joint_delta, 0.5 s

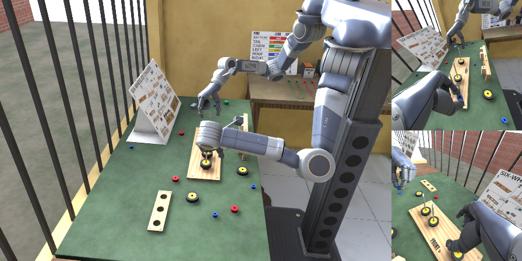R joints 57 37 -82 99 56 -60 10, 466 -63 158, -16 39 -91, 89 45 4, 39, tips 15 9 124, 15 84 126, 6 43 74, -10 40 66, -21 39 59. L joints 62 41 -65 81 83 -94 -47, 415 206 151, -35 -23 -91, -46 89 -5, 5, tips 16 -31 125, 16 -57 126, 6 -44 68, -10 -41 60, -22 -40 55. Torso joints 680. Base. Camera 424 1051 776, 8 -84 -53, -99 -10 1

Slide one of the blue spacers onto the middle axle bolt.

R725494484425638463247501t500500500i500500500m500500499r500500500l500500499 L228584536421544572571495t501493498i501506498m500500500r500500499l501501500 B500500500
